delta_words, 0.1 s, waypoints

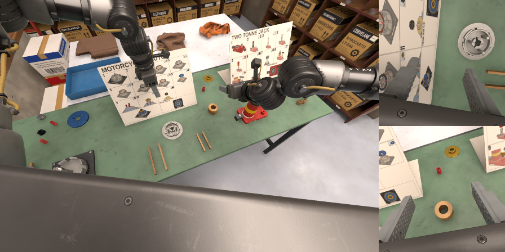R 176 431 451, -24 59 77, 96 0 29, 78. L -145 457 460, 11 99 4, 26 1 -97, 61. Base. Camera 670, 0 86 51, 100 0 0

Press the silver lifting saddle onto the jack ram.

R right 0 tipaway 0 L left 34 near 9 ccw 6 tipright 2 B500500501
